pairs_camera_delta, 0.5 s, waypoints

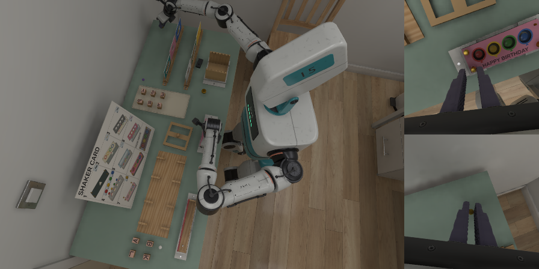R -248 -678 1447, -39 2 92, 62 -73 28, 11. L 35 53 1186, -3 34 94, 43 -85 32, 22. Base. Camera 1191, 3 -33 -94

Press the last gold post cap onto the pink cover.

R: position x=+35 y=+50 z=-98 rotation rx=+0.6 ry=-6.3 rz=-19.0 grip=-11 | L: position x=-15 y=+35 z=-67 rotation rx=+0.0 ry=+0.0 rz=+0.1 grip=+10 | base forward=+0 left=+0 turn_left=+0.0
